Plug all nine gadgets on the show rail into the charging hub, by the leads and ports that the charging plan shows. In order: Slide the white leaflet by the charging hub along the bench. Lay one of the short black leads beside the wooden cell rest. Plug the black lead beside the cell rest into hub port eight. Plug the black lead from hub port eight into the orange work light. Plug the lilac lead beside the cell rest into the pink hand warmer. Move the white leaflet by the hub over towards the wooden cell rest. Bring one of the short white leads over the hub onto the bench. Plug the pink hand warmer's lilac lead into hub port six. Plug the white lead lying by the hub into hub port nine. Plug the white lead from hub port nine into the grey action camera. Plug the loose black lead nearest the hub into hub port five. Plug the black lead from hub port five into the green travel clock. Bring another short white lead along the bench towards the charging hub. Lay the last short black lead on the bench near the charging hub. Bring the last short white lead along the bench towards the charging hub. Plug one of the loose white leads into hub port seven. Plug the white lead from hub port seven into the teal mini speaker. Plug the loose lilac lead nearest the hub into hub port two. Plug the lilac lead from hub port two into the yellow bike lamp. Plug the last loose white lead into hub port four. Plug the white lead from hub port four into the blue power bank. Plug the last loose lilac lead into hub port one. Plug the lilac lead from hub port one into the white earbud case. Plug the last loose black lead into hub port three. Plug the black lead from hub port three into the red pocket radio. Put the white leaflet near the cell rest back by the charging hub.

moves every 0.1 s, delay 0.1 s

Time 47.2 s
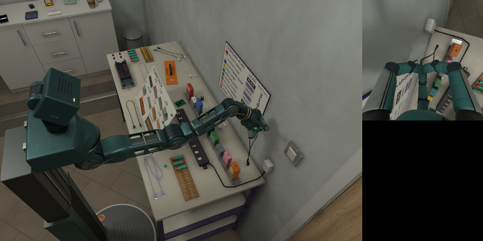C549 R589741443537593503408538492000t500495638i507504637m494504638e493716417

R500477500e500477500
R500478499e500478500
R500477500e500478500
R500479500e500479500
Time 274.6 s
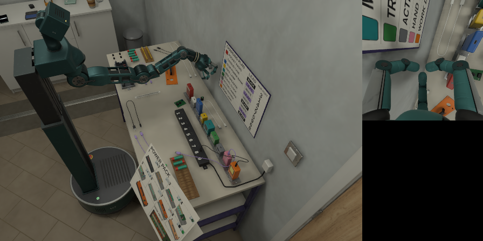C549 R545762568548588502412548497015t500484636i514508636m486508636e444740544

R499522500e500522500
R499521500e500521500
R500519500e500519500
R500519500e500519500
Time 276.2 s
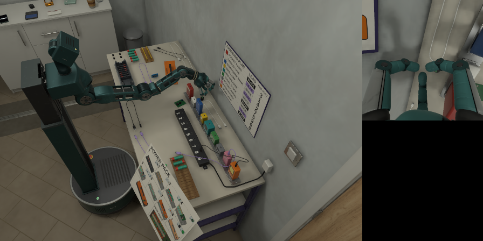C549 R545797568548588502412548497015t500484636i514508636m486508636e444775544

R500520500e500520500
R500517500e500519500
R500514500e501517500
R500510500e501512500
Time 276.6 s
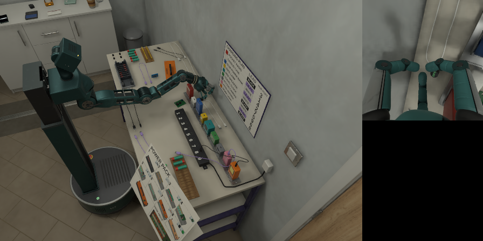C549 R545805568548588502412548497015t500484636i514508636m486508636e444783544

R500507500e499508500
R500503500
hold
hold
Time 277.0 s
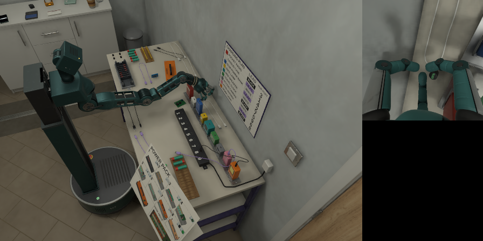C549 R545807568548588502412548497015t500484636i514508636m486508636e444787544

hold
R503507501
R506513503500500501500
R508516504
R508516504500500501500
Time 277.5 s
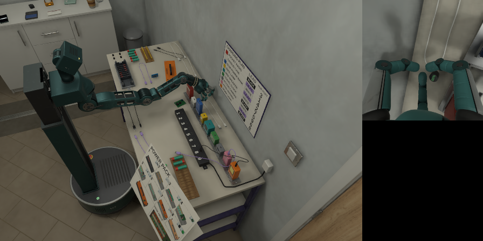C549 R546810568547588502412547497015t500484636i514508636m486508636e444785544

R505517502
R503516501
R502514500
R502510500
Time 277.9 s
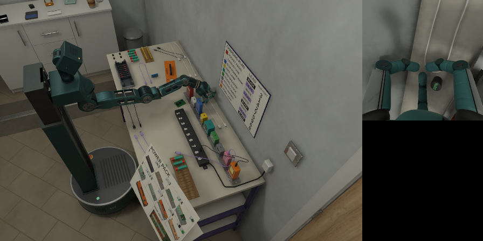C549 R549817569546589501411546497015t500484636i514508636m486508636e445782545

R501509500
R500510500
R500511500
Rm499501500
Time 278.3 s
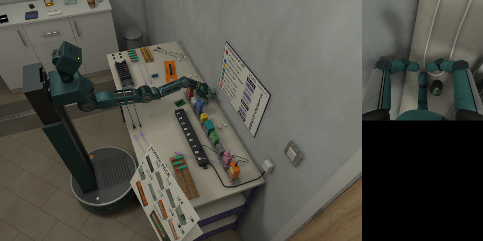C549 R549819569547588502412547497015t500484636i513508636m487508636e445781545

hold
Ri501501501m499501501
Rt500503500i499499501m501499501
R500511500t500505500i497498501m503498501
Rt500505500
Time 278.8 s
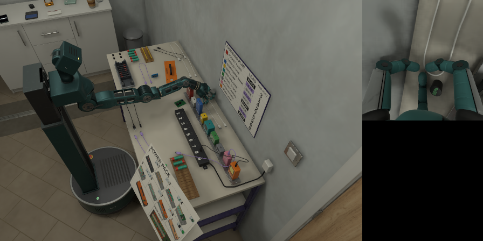C549 R549819569547588502412547497014t500485636i513508636m487508636e445780545

R500512500t500505500i496498500m504498500
Rt500504500i496498500m504498500
Rt500504500i496498500m504498500
Rt500505500i497498501m503498501
